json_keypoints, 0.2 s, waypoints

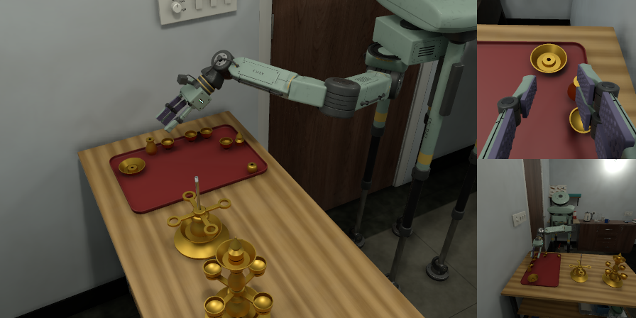R 934 -52 133, 80 8 -59, 13 -99 3, 43. Base. Camera 1104 1181 915, -24 -76 -60, -95 32 -2
{"arm": {"points": [837.9, -62.3, 204.1, 929.9, -20.8, 131.8, 937.9, -83.6, 133.6]}, "base": [0.0, 0.0, 0.000]}

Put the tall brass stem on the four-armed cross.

{"arm": {"points": [840.9, -93.3, 189.9, 939.0, -58.5, 122.4, 941.5, -121.8, 123.0]}, "base": [0.2, -0.2, 0.000]}
